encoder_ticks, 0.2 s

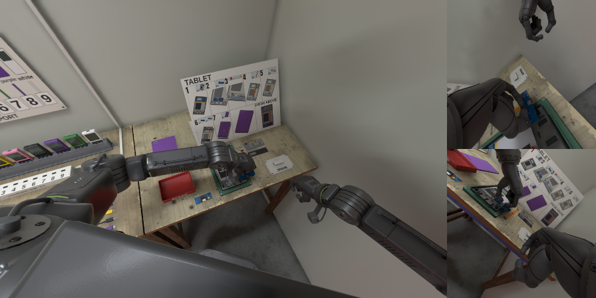R joints 12 60 -46 126 31 -49 26, 397 -176 63, 4 3 -100, 83 56 5, 3, tips 14 28 90, 15 51 92, 5 36 62, -8 34 56, -18 32 50. L joints 41 33 -73 104 38 -49 16, 452 5 38, 4 -4 -100, -59 80 -5, 1, tips 15 -29 91, 17 -49 92, 6 -37 54, -8 -34 48, -18 -34 43. Torso joints 782. Base. Head 13 54. Camera 124 15 642, 57 13 -81, 22 -97 0
2184,2727,1530,3484,2406,1496,2348,3,14,28,90,15,51,92,5,36,62,-8,34,56,-18,32,50,2514,2420,1219,3227,2477,1493,2228,1,15,-29,91,17,-49,92,6,-37,54,-8,-34,48,-18,-34,43,782,0,0,2048,2195,2667

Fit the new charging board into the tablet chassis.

2185,2726,1530,3483,2406,1495,2347,3,14,28,90,15,51,92,5,36,62,-8,34,56,-18,32,50,2467,2507,1223,3306,2456,1510,2242,0,16,-37,87,17,-40,87,6,-37,53,-8,-34,48,-18,-34,43,782,0,0,2048,2194,2667
